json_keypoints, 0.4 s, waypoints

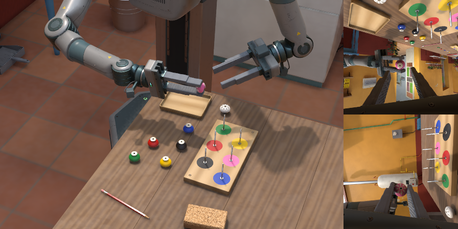R 476 447 169, -19 98 8, -23 4 -97, 33. L 423 490 197, 75 -60 -29, 58 80 -15, 56. Camera 1645 1157 1250, -62 -43 -66, -57 82 0
{"right": {"points": [499.2, 329.2, 158.8, 482.2, 445.6, 194.7, 469.7, 447.5, 142.8]}, "left": {"points": [332.6, 561.8, 231.2, 444.5, 520.7, 191.0, 400.8, 460.1, 202.4]}}

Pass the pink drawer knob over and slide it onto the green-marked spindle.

{"right": {"points": [488.9, 334.9, 161.8, 474.8, 451.6, 192.9, 463.3, 453.6, 155.6]}, "left": {"points": [373.4, 527.9, 207.2, 486.1, 485.2, 171.1, 441.5, 425.2, 181.8]}}
